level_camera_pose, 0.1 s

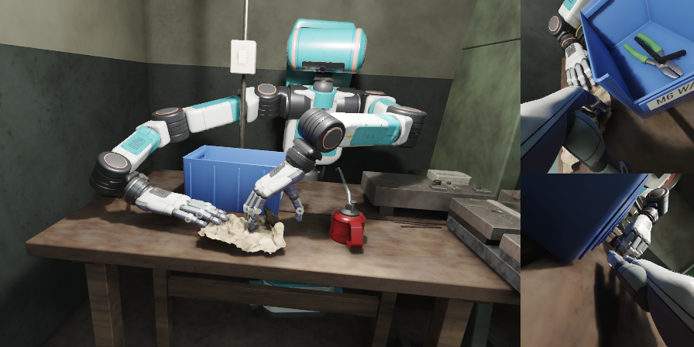R -147 350 631, 37 93 -5, 92 -37 -12, 26, tips 56 104 74, 27 140 93, 5 150 97, -17 141 92, -39 120 81. L 47 293 623, 14 99 2, 99 -14 2, 89, tips 15 5 122, 21 -99 120, 4 -100 123, -13 -101 120, -28 -99 100. Camera 1036, 2 29 96, 100 -5 0
R463588408537593495592463488026t500500500i500500500m500500500r500500500l500500500 L512573406514599502599486502089t500500500i500500500m500500500r500500500l500500500

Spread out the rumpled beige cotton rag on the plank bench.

R463589408538593495592462488026t500500501m500499501l500499500 L512575406514599502599486502090
